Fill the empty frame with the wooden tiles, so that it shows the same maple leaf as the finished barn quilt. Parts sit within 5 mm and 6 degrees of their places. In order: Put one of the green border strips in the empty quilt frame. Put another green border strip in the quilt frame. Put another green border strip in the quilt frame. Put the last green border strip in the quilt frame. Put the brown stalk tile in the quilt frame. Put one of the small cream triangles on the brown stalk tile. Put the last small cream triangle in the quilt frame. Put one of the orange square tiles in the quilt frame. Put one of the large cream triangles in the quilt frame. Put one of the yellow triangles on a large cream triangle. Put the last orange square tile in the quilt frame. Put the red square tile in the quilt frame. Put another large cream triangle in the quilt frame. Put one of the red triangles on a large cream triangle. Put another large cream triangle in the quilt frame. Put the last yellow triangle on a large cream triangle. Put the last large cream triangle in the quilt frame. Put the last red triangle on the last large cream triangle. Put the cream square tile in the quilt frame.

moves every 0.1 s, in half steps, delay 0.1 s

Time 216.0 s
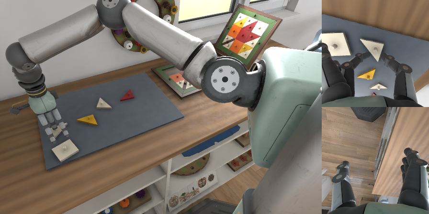C542 R652600426500600500426500567126t500425645i523574647m500574647r477574647e705517372 L399647386500600500439500579023t500521645i523397629m500480646r477403634e469548399

L502506498
L502514498r500496497
L502520496
L501520496
L501516496r500496496
L502510498t500499500m500501500
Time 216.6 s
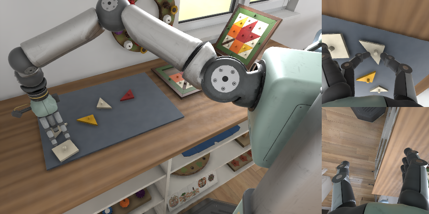C542 R652600426500600500426500567126t500425645i523574647m500574647r477574647e705517372 L399652386500600500439500579023t500521645i523397629m500480646r477401632e468550400

L502504498t500496500m500505500r500497497
L502502498
Lt500496500
Lt500496500m500505500
Lt500496500
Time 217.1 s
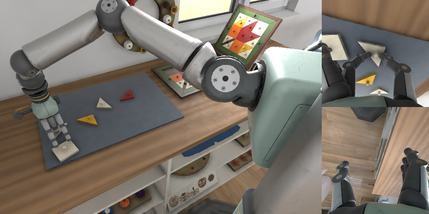C542 R652600426500600500426500567126t500425645i523574647m500574647r477574647e705517372 L399653386500600500439500579016t500518645i523397629m500484646r477401632e468551400

Lt500496500m500504500
Lt500496500m500505500
Lt500501500m500502500
Lt500498499i500501501m500504498r500497497
Lt500494497i500506505m500509496r500499500
Lt500491497m500512495r500503503
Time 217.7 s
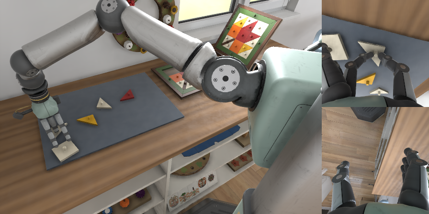C542 R652601426500600500426500567126t500425645i523574647m500574647r477574647e705517372 L399653386500600500439500579009t500515645i523397629m500488646r477401632e468551400

Li500506505r500506505
L501496496i500506505r500506505
L501488496i500506505r500506505
L502478498i500507505r500505504
L509464505i500507504m500512495
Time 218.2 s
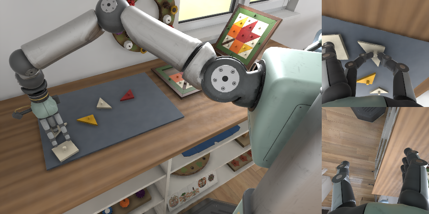C542 R652600426500600500426500567126t500425645i523574647m500574647r477574647e705517372 L399652386500600500439500579007t500514645i523406637m500489646r477408638e468551400

L520458517i500506504r500503502
L541462539i500506504
L565476563i500507504
L582486581500498498500i500504502
L592494588
